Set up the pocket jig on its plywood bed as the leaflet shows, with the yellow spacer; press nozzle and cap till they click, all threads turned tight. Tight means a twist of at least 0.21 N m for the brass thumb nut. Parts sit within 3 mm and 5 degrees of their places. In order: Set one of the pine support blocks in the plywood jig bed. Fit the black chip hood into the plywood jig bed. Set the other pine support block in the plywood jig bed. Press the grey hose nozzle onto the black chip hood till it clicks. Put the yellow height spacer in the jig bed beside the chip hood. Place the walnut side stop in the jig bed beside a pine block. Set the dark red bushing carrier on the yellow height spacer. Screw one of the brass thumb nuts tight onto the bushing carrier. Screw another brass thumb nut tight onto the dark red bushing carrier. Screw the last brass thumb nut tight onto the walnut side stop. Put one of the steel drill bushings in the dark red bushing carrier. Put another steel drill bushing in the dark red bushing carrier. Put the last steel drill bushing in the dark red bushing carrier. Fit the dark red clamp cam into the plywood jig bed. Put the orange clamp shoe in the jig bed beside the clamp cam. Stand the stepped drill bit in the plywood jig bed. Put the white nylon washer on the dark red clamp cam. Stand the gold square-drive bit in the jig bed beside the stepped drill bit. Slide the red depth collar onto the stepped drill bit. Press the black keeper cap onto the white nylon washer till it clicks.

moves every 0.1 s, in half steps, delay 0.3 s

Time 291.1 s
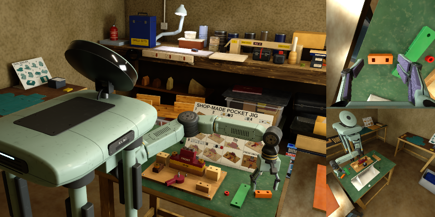C521 R615699532500600500400500504085e532640569

R500510500
R500502500501500498500
hold
R500500500500500500460
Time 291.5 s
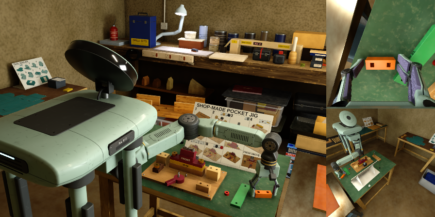C521 R614704532500600500400500504085e532643570

R500500500500500500460
R500500500500500500460
R500500500500500500460
R500500500500500500460
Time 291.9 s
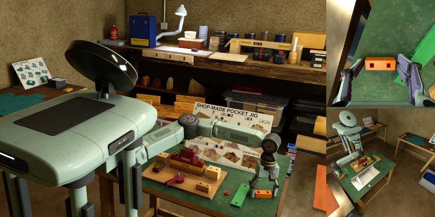C521 R614704532500600500400500504083e532643570

R500500500500500500490
R500500500500500500490
R500500500500500500490
R500496500
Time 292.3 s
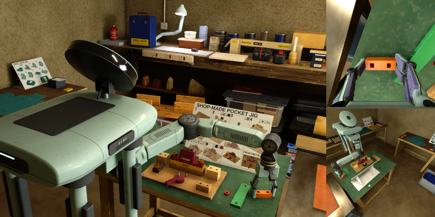C521 R614704532500600501400500504072e532643570

R493476501500502500500
R481454503500504500500
R450444509500508500500
R417452514499512502500
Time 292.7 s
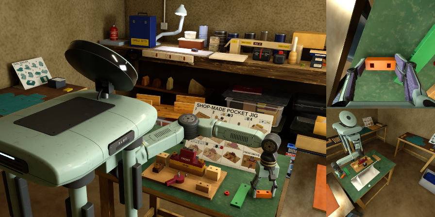C521 R614703532500600501400500504071e532642570

R400462515499514502500
R392472516499514502500
R392480518499514502500
R392482518498514504500
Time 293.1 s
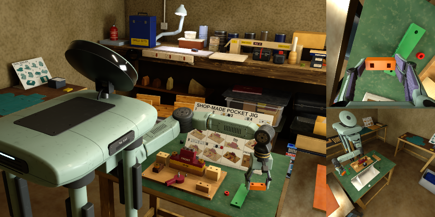C521 R599691535501600501401501512071e521634580

R392482516498514504500
R392480516499514502500
R390480517499514502500
R391480519498514504500
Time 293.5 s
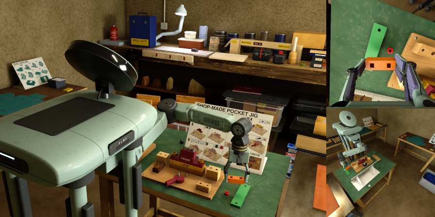C521 R576687538501600500403501523071e503631592

R394480527498514504500
R398480538499514502500
R407480553499514502500
R415480568501514503500
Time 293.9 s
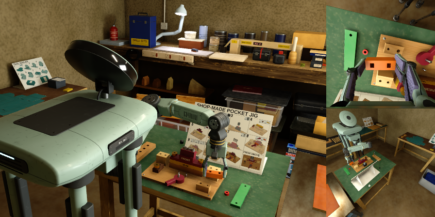C521 R555683542501600500405501532071e482630600

R428480584501514503500
R440484585499512502500e401516502
R455510572499510502500e413504494
R468538553501508503500e436510496
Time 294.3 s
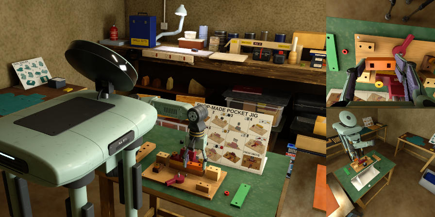C521 R534678557501600500409501543071e459635605

R486562527
R497570507500502500500
R500558496
R502538490
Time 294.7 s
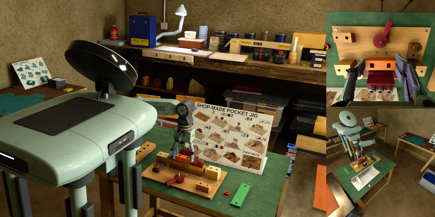C521 R527685568500600500412500548071e445638605

R501518492
hold
R500500500
hold
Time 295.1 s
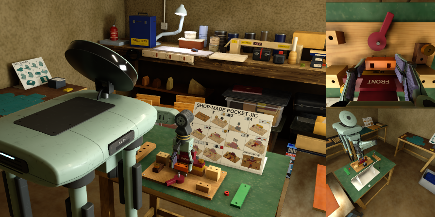C521 R527694567500600500412500548071e446642606

hold
R501504498
R502506495503500499500
R502508495
R500506496
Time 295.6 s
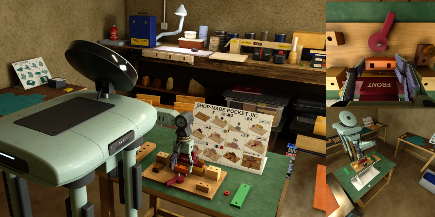C521 R527695567500600500412500548071e446642606

hold
R501502498
hold
R501502498
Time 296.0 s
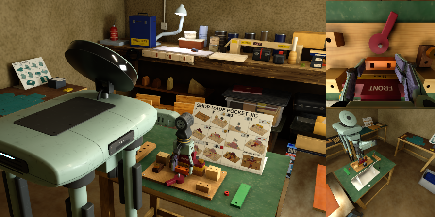C521 R527696566501600501412500548071e446642606

R500504500
R500508500
R500510500
R500512500
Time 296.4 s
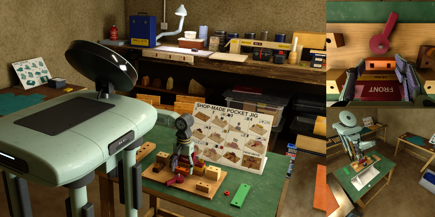C521 R527697566500600501412500548071e447643606

R500514500
R500516500
R500510500501500498500
hold
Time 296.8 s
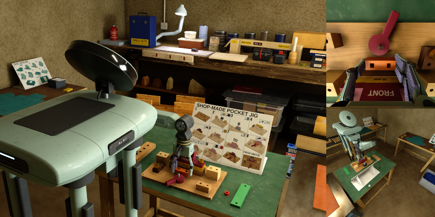C521 R527699566500600501412500548071e447644606

hold
R500502500500500500510
R500502500500500500508
hold
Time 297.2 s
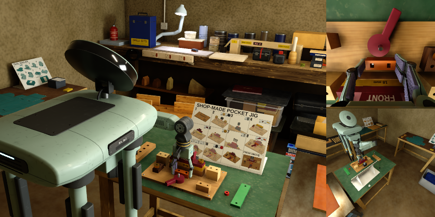C521 R527700566501600501412500548071e447644606

hold
hold
hold
R500496500
R500476500
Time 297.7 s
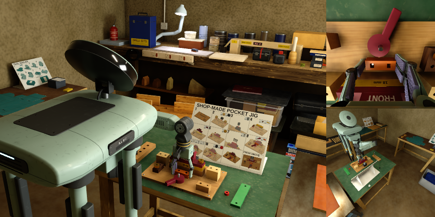C521 R527701566501600501412500548079e447644606

R496452500500500500460
R474438508500500500460
R448436519500500500460
R423448525497500501460
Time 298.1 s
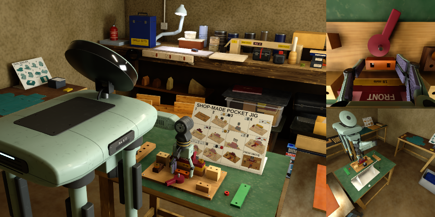C521 R527695566501600501412500548079e446642606

R407462531497500501460e384482455
R401468535499500502462e375478442
R405470537e381476432
R410470545e395486430
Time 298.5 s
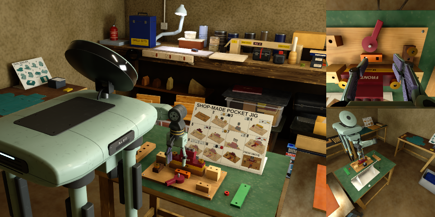C521 R512684571501600500412501548051e427639600

R412470555e403484422
R420470563e421476421
R426470572499500502500e439474429
R436470576e460488452
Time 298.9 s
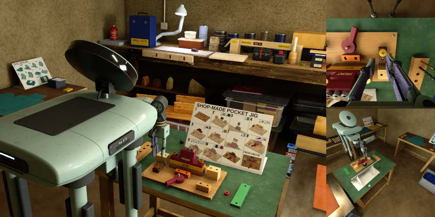C521 R495678579501600501412501548022e404636584

R441470583e475478458
R442470586e483480469
R447476581e491494485
R463496560e495508498
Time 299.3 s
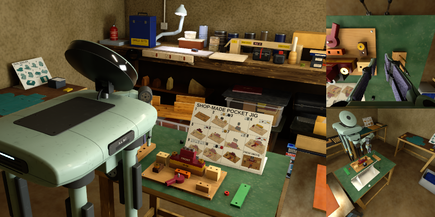C521 R479671594501600500412501548022e393632572

R477516538
R490516517501500503500
R498506504
hold
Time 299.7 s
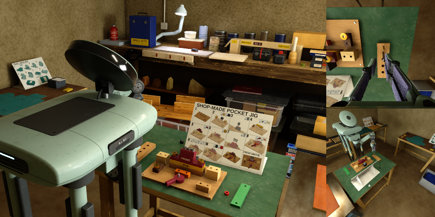C521 R469668609501600499412501548022e391632570

hold
R503516499
R503534497
R501544498501500498500
